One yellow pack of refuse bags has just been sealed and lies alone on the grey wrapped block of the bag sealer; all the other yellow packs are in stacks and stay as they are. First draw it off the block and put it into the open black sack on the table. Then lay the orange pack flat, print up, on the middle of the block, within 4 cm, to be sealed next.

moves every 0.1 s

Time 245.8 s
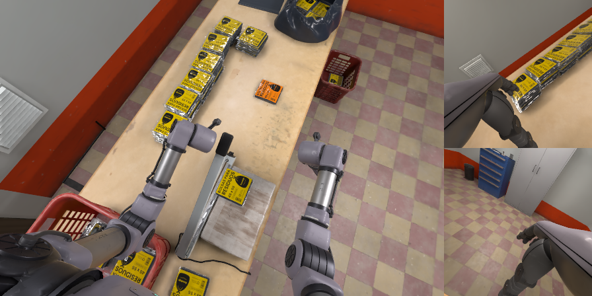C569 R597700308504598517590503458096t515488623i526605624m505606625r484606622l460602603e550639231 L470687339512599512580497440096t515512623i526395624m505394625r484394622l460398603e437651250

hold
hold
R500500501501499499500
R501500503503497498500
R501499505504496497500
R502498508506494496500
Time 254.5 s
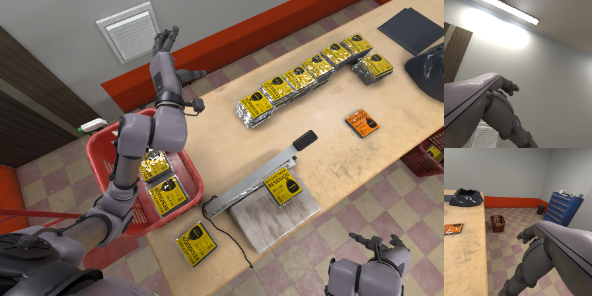C569 R613666243510589544599495488096t515488623i526605624m505606625r484606622l460602603e549643152 L477596354543534584559560446096t515512623i526395624m505394625r484394622l460398603e421648259

B471482584
B471482583
B472482581
B473483577
B474484576
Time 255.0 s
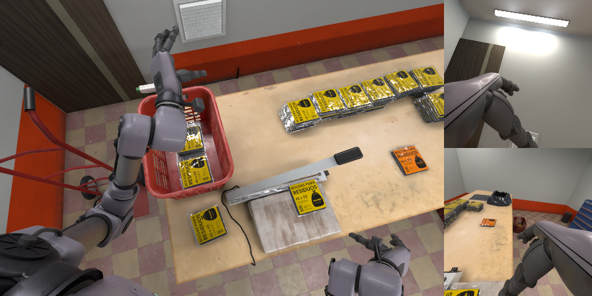C569 R613666243510589544599495488096t515488623i526605624m505606625r484606622l460602603e547643152 L477596354543534584559560445096t515512623i526395624m505394625r484394622l460398603e423648262

B476486569
B477487564
B479488560
B482490551
B484491544
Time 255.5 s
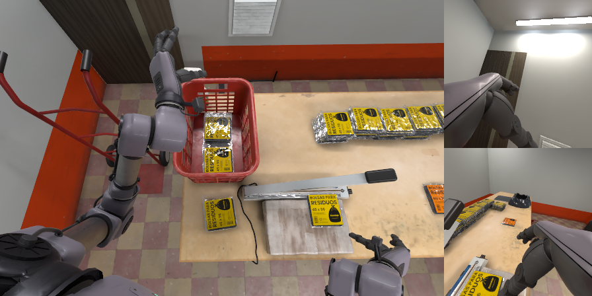C569 R613666243510589544599495488096t515488623i526605624m505606625r484606622l460602603e548643152 L477596354543534584559560446096t515512623i526395624m505394625r484394622l460398603e422648260

B487492536
B490494528
B493496520
B496498511
hold
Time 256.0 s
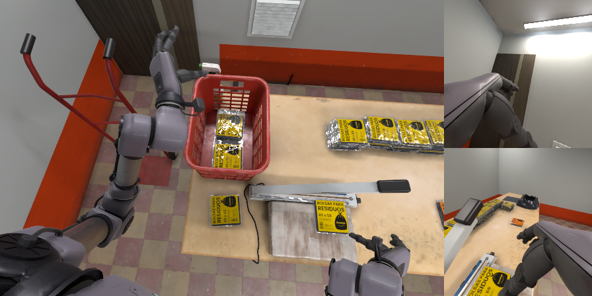C569 R613666243509589544599495488096t515488623i526605624m505606625r484606622l460602603e549643152 L477596354543534584559560446096t515512623i526395624m505394625r484394622l460398603e422648259

hold
hold
hold
hold
R500502500 L500502500
R500507500e500507500 L500507500e500507500
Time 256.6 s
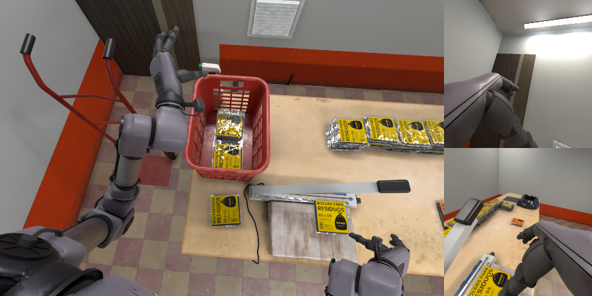C569 R613667243509589545599495488096t515488623i526605624m505606625r484606622l460602603e549643152 L477597354542534584559560446096t515512623i526395624m505394625r484394622l460398603e422648258

R500515500e500516500 L500515500e500516501
R500522500e500522500 L500522500e500522500
R500527500e498523500 L500527500e500523496
R500527500e498523500 L500527500e500523496
R500523499e499522500 L500523500e500522499
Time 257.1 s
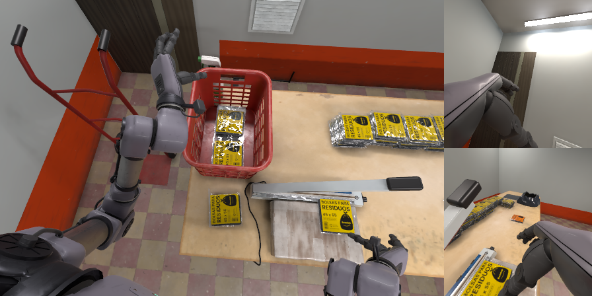C569 R613668243509589545599495488096t515488623i526605624m505606625r484606622l460602603e548642152 L477598354542534584559560446096t515512623i526395624m505394625r484394622l460398603e422647257

R500521500e500522500 L500521500e500522500
R500520500e500521500 L500520500e500521501
R500520500e500521500 L500520500e500521501
R500517500e502521500 L500517500e500520504
R500510500e503515500 L500510500e500514505
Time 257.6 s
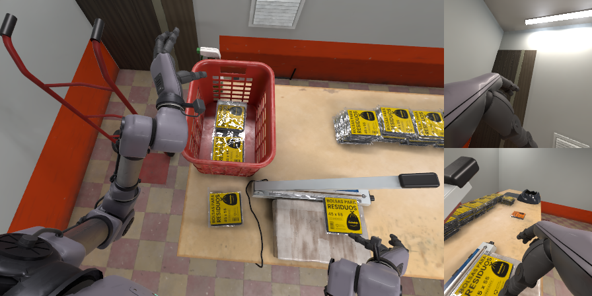C569 R613667243509589544599495488096t515488623i526605624m505606625r484606622l460602603e548642152 L477597354542534584559560446096t515512623i526395624m505394625r484394622l460398603e422647258

L500502500
hold
R500500500
hold
Rt500501500i500499500m500499500r500499500
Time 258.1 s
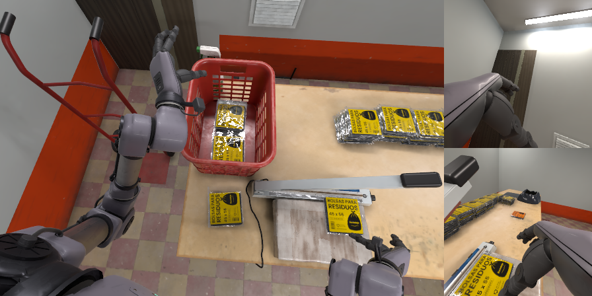C569 R613666243509589545599495488096t515488623i526605624m505606625r484606622l460602603e549643152 L477596354542534584559560446096t515512623i526395624m505394625r484394622l460398603e422648258

R500506504498500500500t500504501i500496501m500496500r500496500l501497502
R501514510496500500500t500507501i499493501m500492500r501493500l501495503
R501525519493500501500t500508501i499493501m500490500r501491500l502493504
R501533525491501501500t500507500i500495500m500495500r500495500l501497502
R500538528489501501500t500504500i500496500m500496500r500496500l501497501
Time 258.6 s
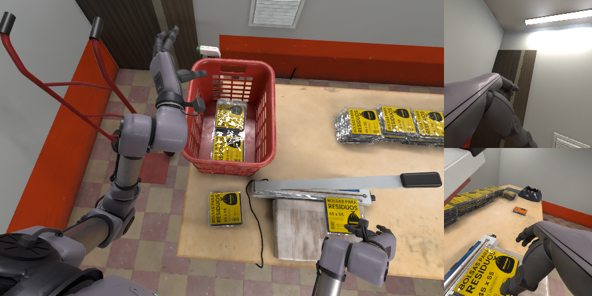C569 R613678251508594534599495488083t515498624i525596626m505596625r485597622l462595607e543649166 L477596354542534584559560446096t515512623i526395624m505394625r484394622l460398603e422648258

R500540528488500501500t500506501
R500538522490500501500t499500500i500499500
R501535514t500499500r500499500
R500529506
R500524501
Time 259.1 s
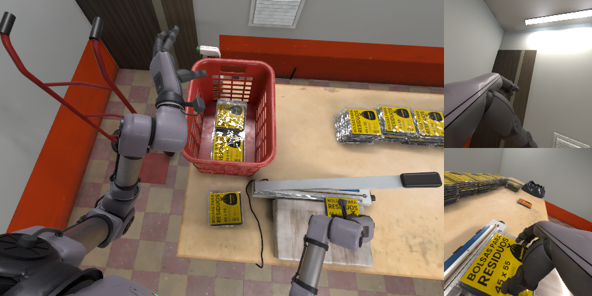C569 R613696259507597523599495489080t515499625i525594626m505595625r485595622l463590609e539652183 L477596354542534584559560446096t515512623i526395624m505394625r484394622l460398603e422648258

R500518500
R500516500
R499512499t499501500
Rt499503500
Rt499505501
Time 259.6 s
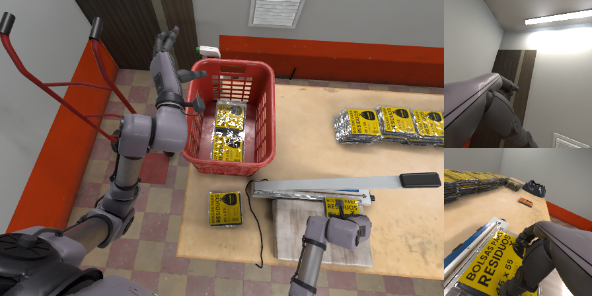C569 R614699260507597524599495489083t516496624i525594626m505594625r485595621l463590609e539652183 L477597354542534584559560446096t515512623i526395624m505394625r484394622l460398603e422648258

hold
Rt498506501
hold
Rt498507501r500500501
hold
hold
Rt497506501
Rt497506501
Rt497506501
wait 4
R497507496t499503500i500498500m500497500r500498500l500501500
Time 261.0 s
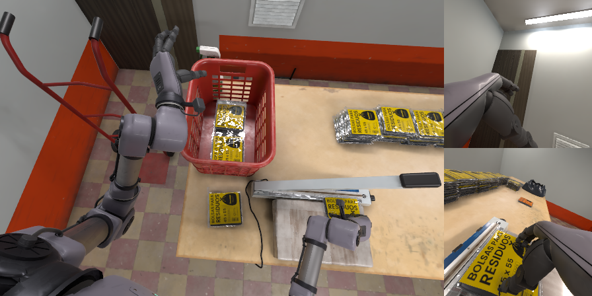C569 R614699260507597524599496489079t515501625i525594626m505594625r485594622l463590609e539652183 L477596354543534584559560446096t515512623i526395624m505394625r484394622l460398603e422648258

R497503495t500504500m500498500r500496500l500499500
R497503495499500499500t500517500i499491501m500495500r501494500l500498501
R499503496t501530498i499484501m500490500r500495500l501497501
R499503496t501535495i499482499m500488499r500495500l501497501
R499503495t501530493i499483498m500486499r501493500l501494500
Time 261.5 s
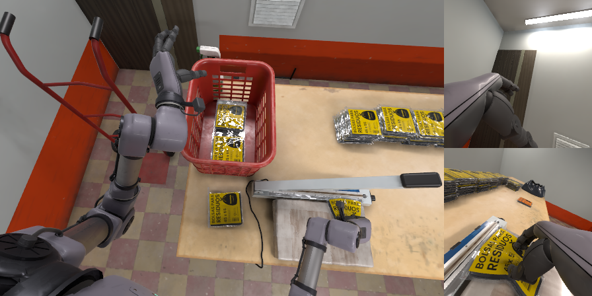C569 R613699258507597524599495489042t516526624i523578626m505587625r486588621l463587610e539652182 L477596354542534584559560446096t515512623i526395624m505394625r484394622l460398603e422648258

R498502494i499485496m500482498r501491500l502492500
R499502495t500505498i499491498m500486499r501492500l501495500
R499502495t499494502i500499500m500494500r500496500l501497500
R499502495500501500500t499485505i500505502r500496500l501495500
R498502494t499478505i501511502m500504501r500499501l500498500
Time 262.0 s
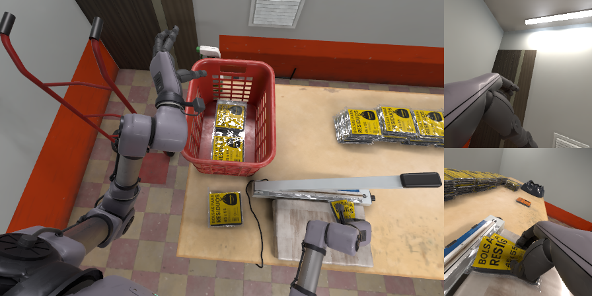C569 R613699256509597523599494488025t516531623i522569625m505573624r487577621l466577610e538652180 L477596354542534584559560446096t515512623i526395624m505394625r484394622l460398603e422648258

R498502493500500500500t499485503i500505501m500500501r500495501l501495500
R499502493t499487501i501506501m500502501r500499500l500499500
R499502493500500500500t499494500i500501500m500498500r500497500l501498500
R499503494t498496500i500501500m500498500r500498500
R499503494t499506500i500497500r500496500l500498500
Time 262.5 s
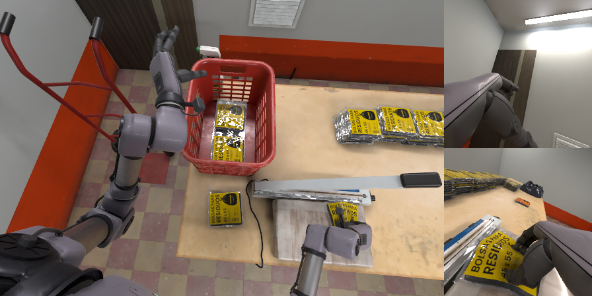C569 R613699253509597524599494488043t516517624i523574625m505575625r487573622l466574610e538651177 L477596354542534584559560446096t515512623i526395624m505394625r484394622l460398603e422648258

R499502493499500499500t500519497i499492499m500496499r500495500l501495500
R498502493t502530492i499486497m500493498
R498502494t503533488i499483495m500490497r500496500l501495500
R499501495t502523491i499486496m500491498r500496500l501495500
R499501494500500499500t501512496i499490498m500492499r500495500l501495500
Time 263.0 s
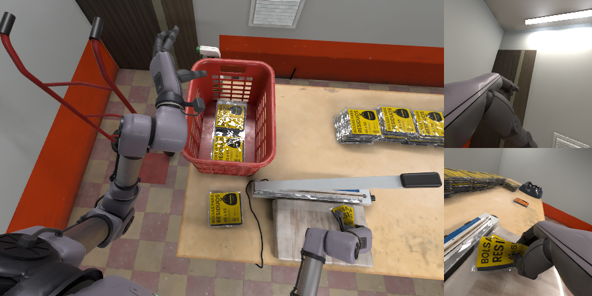C569 R613699250510597523599492489001t517548617i522561623m505565623r488566621l468567610e537651174 L477596354542534584559560446096t515512623i526395624m505394625r484394622l460398603e422648258

R499501494i499489497m500494499r500496500l501495500
R499501495500500499500t502511495i499487496m500493498r500496500l501496500
R499501495t502513495i499486496m500493499r500496500l501496500
R499501495500501499500t502514494
R499501496500501498500t502515493i499485495m500493499r500497500l501497499
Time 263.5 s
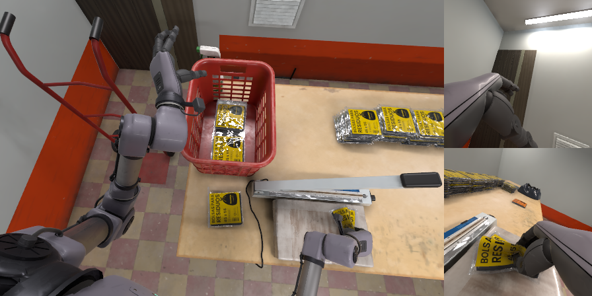C569 R613699248512597523599490488000t516547619i522560625m505561624r488560621l469561610e536651172 L477596354542534584559560446096t515512623i526395624m505394625r484394622l460398603e422648258

R499501496500500498500t502516492i499484494m500492498r500497500l501497499
R499501496500500498500r500497500l501497500
R499501496500500497500t503517492i499483494r500497500
R498501497500500497500m500492497l500498500
Rr500498500
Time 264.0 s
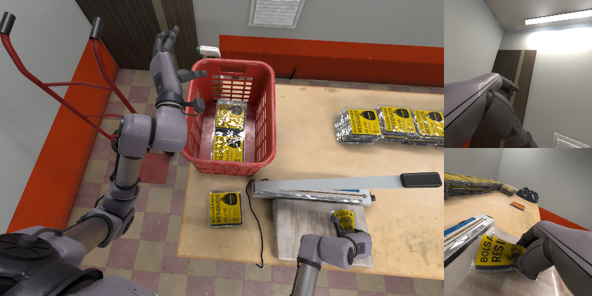C569 R612698247518596522598485489000t516548619i522560625m505560625r488556622l470557609e535650170 L477596354542534584559560446096t515512623i526395624m505394625r484394622l460398603e422648258

R500500498t503518491i498482493r500498500l500498500
R500500499r500498500
Rm500491497
Ri498481492m500491496
Rr500498500
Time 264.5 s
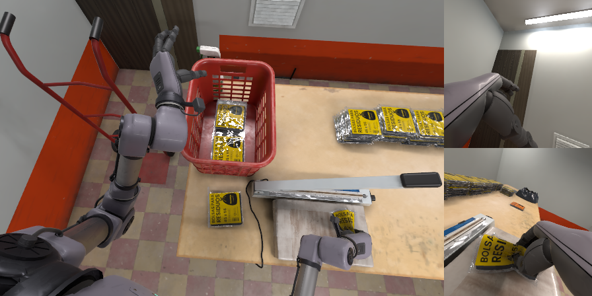C569 R612698247518596523598485488000t515548620i522560625m505559625r489555622l470555609e534650170 L477596354542534584559560446096t515512623i526395624m505394625r484394622l460398603e422648258

hold
Rt504519490
hold
hold
hold
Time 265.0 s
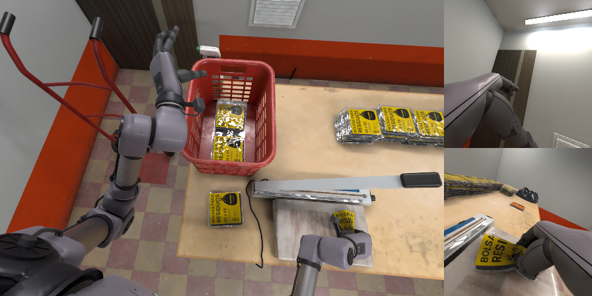C569 R612698247518596522598485488000t515548620i522560625m505559625r489555622l470555609e534650170 L477596354542534584559560446096t515512623i526395624m505394625r484394622l460398603e422648258

hold
hold
R501491499
R503479499
R505466500l500499500
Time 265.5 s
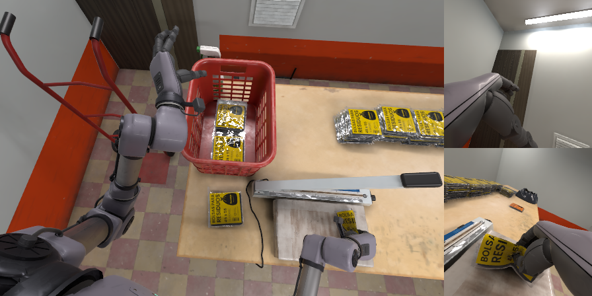C569 R613694246518596522598485488000t515548619i522560625m505559625r489554622l470555609e535650170 L477596354542534584559560446096t515512623i526395624m505394625r484394622l460398603e422648258

R507459500
R512456499m500491496
R517456497500501500500
R521462497503504499500
R525469496507509499500
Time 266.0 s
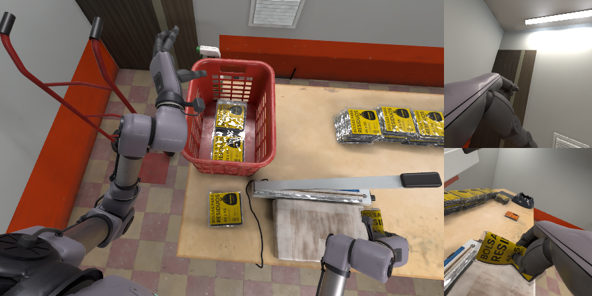C569 R621672245519595525598485484000t515549619i522560625m505559625r489554622l470554609e546649168 L477596354543534584559560446096t515512623i526395624m505394625r484394622l460398603e422648258

R530473494510512499500
R535475493511514498500
R538477493512515497500t504518491
R539479493512515498500
R537481493511514498500
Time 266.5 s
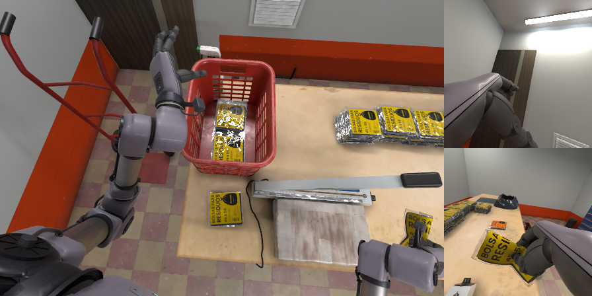C569 R640659242530587538589488457000t514549619i522560625m505560626r489554622l470554609e568641162 L477596354543534584559560446096t515512623i526395624m505394625r484394622l460398603e422648258

R535482494510513498500i498480492
R526487496507510498500
R517491497505506499500m500490495
R508496498r500499500
R503498499501501500500t505519490
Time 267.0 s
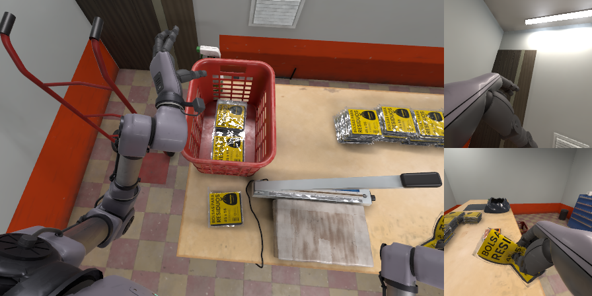C569 R651654240537583543583492445000t514549619i522560626m505560626r489554622l470554609e579634160 L477596354543534584559560446096t515512623i526395624m505394625r484394622l460398603e422648258

hold
Rr500499499
hold
hold
hold
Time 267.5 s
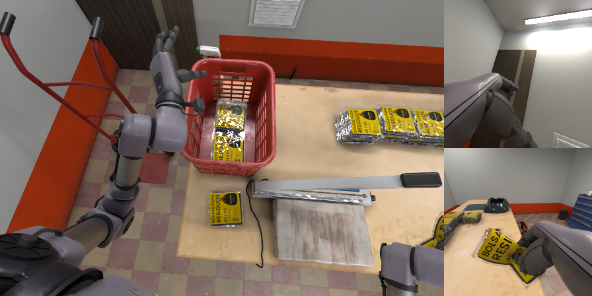C569 R651654240537583543583492445000t513549619i522560626m505560626r489553622l470554609e579635161 L477596354542534584559560446096t515512623i526395624m505394625r484394622l460398603e422648258

hold
hold
hold
B500499500
B501496500
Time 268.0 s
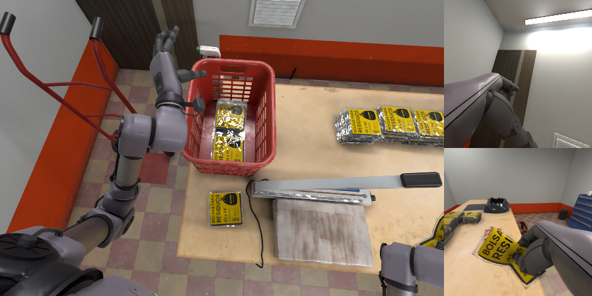C569 R650654240537583543583492445000t513549619i522560626m505560626r489553622l470554609e579635161 L477596354542534584559560446096t515512623i526395624m505394625r484394622l460398603e422648258

B502491501
B503486502
B504481502
B505477502
B506473503
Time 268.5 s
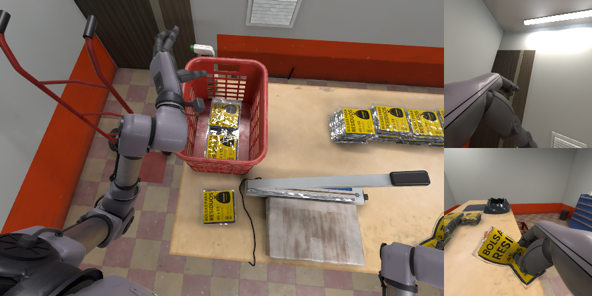C569 R650654240537583543583492445000t513550619i522560626m505560626r489553622l470554609e578635161 L477596354542534584559560446096t515512623i526395624m505394625r484394622l460398603e421648259

B507468503
B508464504
B509460504
B510456505
B510453505
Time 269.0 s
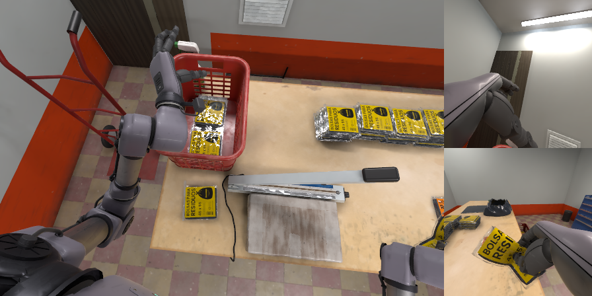C569 R651654240537583543583492445000t513550619i522560626m505560626r489553622l470554609e577635161 L477596354543534584559560446096t515512623i526395624m505394625r484394622l460398603e420648259

B511450505
B512446505
B513443506
B513439507
B514437507
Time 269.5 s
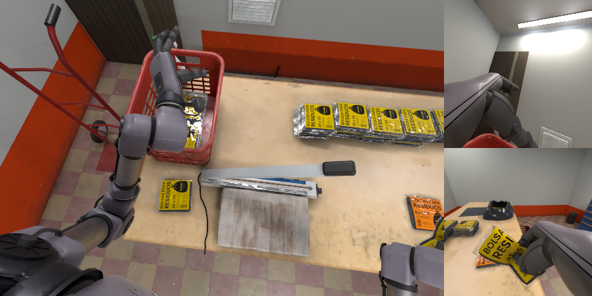C569 R650654240537583543583492445000t513550619i522560626m505560626r489553622l470554609e576635161 L477596354542534584559560446096t515512623i526395624m505394625r484394622l460398603e419648259

B515434507
B515432507
B515431507
B516428508
B516427508
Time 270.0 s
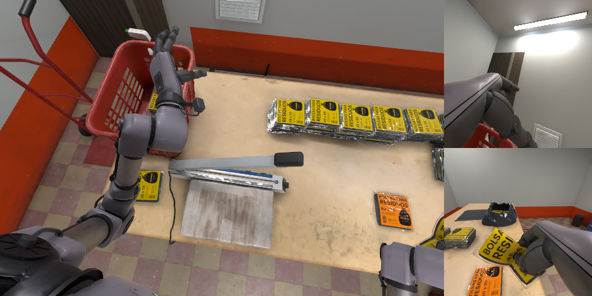C569 R651654240537583543583491445000t513550619i522560626m505560626r489553622l470554609e575635161 L477596354543534584559560446096t515512623i526395624m505394625r484394622l460398603e418648259

B516426508
B517425507
B517423508
B517423508
B517423508
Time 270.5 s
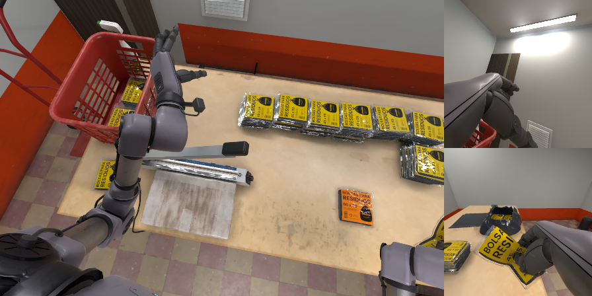C569 R651654240537583543583491445000t513550619i522560626m505560626r489553622l470554609e575635161 L477596354543534584559560446096t515512623i526395624m505394625r484394622l460398603e418648259

Rm500489495 B517424508
B517423508
B517425508
Rl500499500 B516427508
B516429508
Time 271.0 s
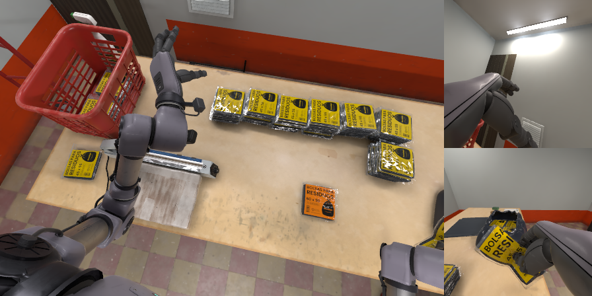C569 R651654240537583543583492445000t513550619i522560626m505560626r489553622l471554609e576635161 L477596354542534584559560446096t515512623i526395624m505394625r484394622l460398603e419648259

B516430507
B516430507
B514433507
B514435507
B513439506
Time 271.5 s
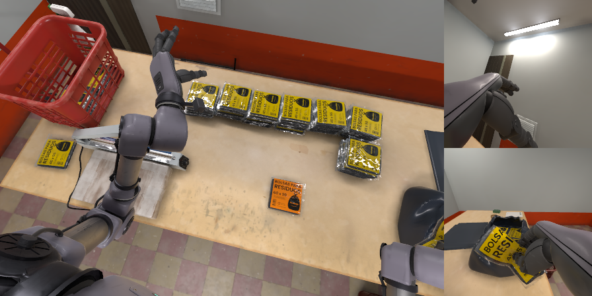C569 R651654240537583542583492445000t513550619i522560626m505560626r489553622l471553609e576635161 L477597354542534584559560446096t515512623i526395624m505394625r484394622l460398603e419648259

B513442506
B512445506
B512448506
B511451505
B510454505
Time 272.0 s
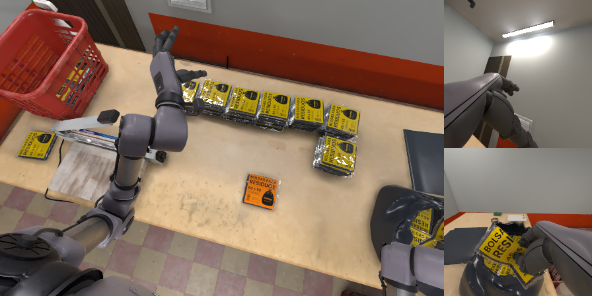C569 R650654240537583543583492445000t513550619i522560626m505560626r489553622l471553609e577635161 L477596354542534584559560446096t515512623i526395624m505394625r484394622l460398603e420648259

B509457504
B508462504
B507467503
B507471503
B506475503
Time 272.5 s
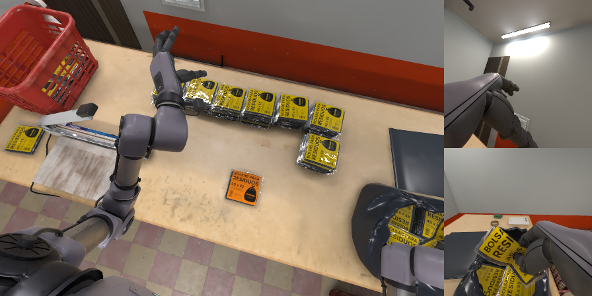C569 R651654240537583543583492445000t513550619i522561626m505560626r489553622l471553609e578635161 L477596354542534584559560446096t515512623i526395624m505394625r484394622l460398603e421648259

B505479503
B503484502
B502489501
B501493500
Rr500499500
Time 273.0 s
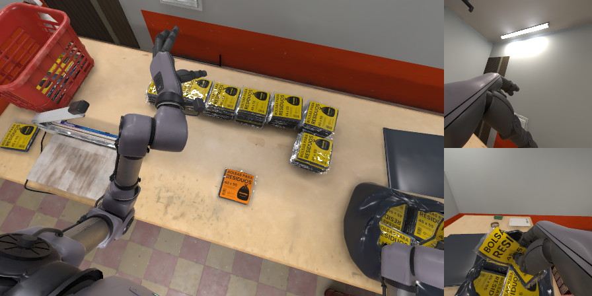C569 R651654240537583543583492445000t513550619i522561626m505560626r489553622l471553609e579635161 L477596354542534584559560446096t515512623i526395624m505394625r484394622l460398603e422648258

hold
hold
hold
hold
hold
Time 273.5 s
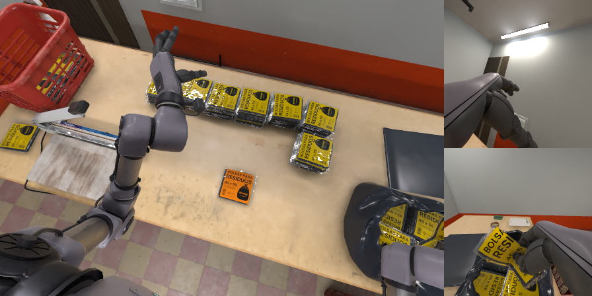C569 R651654240537583543583492445000t513550619i522561626m505560626r489553622l471553609e579635161 L477596354542534584559560446096t515512623i526395624m505394625r484394622l460398603e422648258

hold
hold
hold
hold
hold
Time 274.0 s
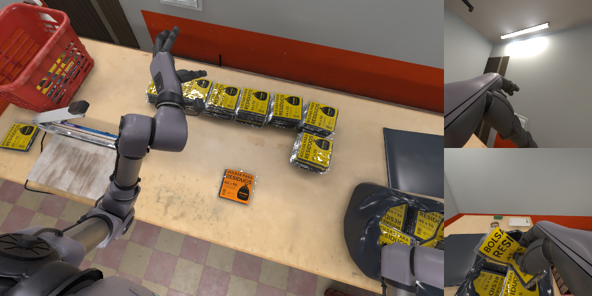C569 R650654240537583543583492445000t513550619i522561626m505560626r489553622l471553609e579635161 L477596354542534584559560446096t515512623i526395624m505394625r484394622l460398603e422648258

hold
Rt505517491
hold
hold
hold
